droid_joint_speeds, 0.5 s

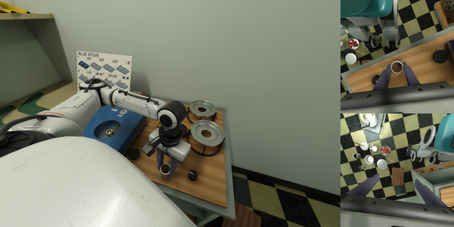R joints 114 103 -83 141 -69 113 -139, 220 -381 211, 0 0 -100, 0 100 0, 128. L joints 70 55 -80 136 87 -94 88, 269 188 64, -15 -2 -99, -14 99 0, 42. Torso joints 362. Base. Head 40 41. Camera 134 54 518, 57 48 -66, 64 -76 0

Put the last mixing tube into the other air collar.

[0.00, 0.00, 0.00, 0.00, 0.00, 0.00, 0.01, 0.00, 0.28, 0.15, 0.30, 0.01, 0.50, -0.24, -0.09, 0.75, 0.000, 0.000, 0.000, 0.000, 0.00, 0.00]
